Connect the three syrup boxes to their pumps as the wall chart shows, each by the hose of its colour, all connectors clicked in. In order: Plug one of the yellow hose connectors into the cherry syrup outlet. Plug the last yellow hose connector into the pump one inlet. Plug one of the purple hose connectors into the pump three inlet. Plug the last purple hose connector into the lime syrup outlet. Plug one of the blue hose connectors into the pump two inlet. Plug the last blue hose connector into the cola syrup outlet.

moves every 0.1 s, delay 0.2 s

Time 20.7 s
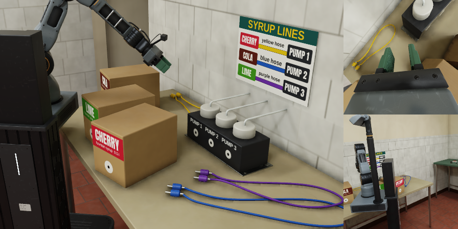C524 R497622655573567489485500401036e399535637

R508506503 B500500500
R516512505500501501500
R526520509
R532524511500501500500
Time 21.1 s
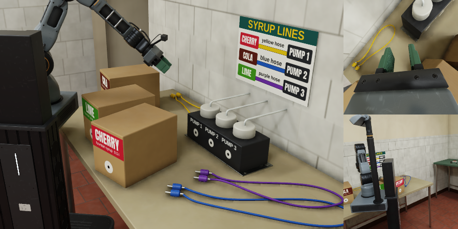C524 R499623655573567489485500401036e403537638

R538531514499501500500
R543537516
R545542517500500499500
R544544517
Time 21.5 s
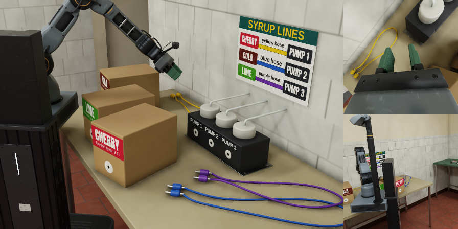C524 R514635660572568487483499401036e419550644

R540544515501499499500
R534543513501498499500
R525538510
R518534507
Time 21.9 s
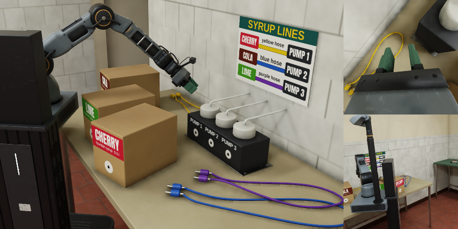C524 R532654666573567488483500401036e433572649

R511527504
R505521502
R502511501500500500500
hold
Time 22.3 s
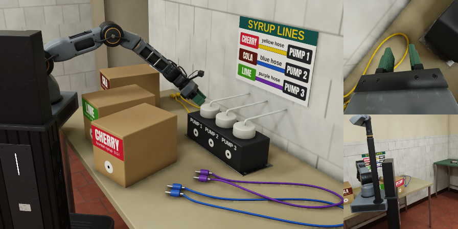C524 R538666669573567488484500401036e438583650

R500500500
hold
hold
hold
